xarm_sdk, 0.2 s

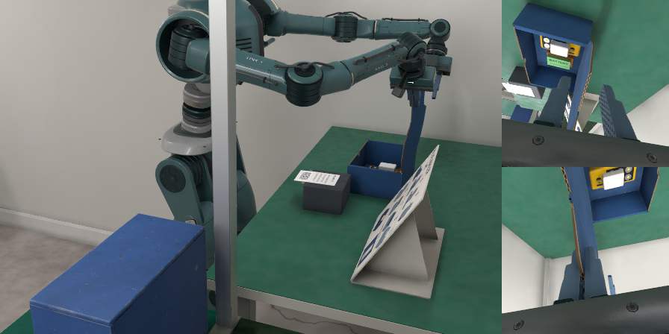R 577 77 282, 6 57 -82, -100 5 -4, 2. L 587 334 238, -4 -52 -85, 100 -4 -3, 35. Base. Camera 730 -1564 753, -33 86 -39, 93 36 0
right.set_servo_cartesian([577.1, 77.3, 281.9, -177.1, 35.0, -91.5])
right.set_gripper_position(16)
left.set_servo_cartesian([586.9, 334.2, 237.7, -178.1, 31.7, 88.9])
left.set_gripper_position(267)
base.move(0.0, 0.0, 0.0)

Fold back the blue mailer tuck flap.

right.set_servo_cartesian([564.6, 79.3, 278.5, -161.3, 33.7, -82.5])
right.set_gripper_position(3)
left.set_servo_cartesian([587.0, 334.4, 237.8, -178.1, 31.7, 88.9])
base.move(0.0, 0.1, 0.0)
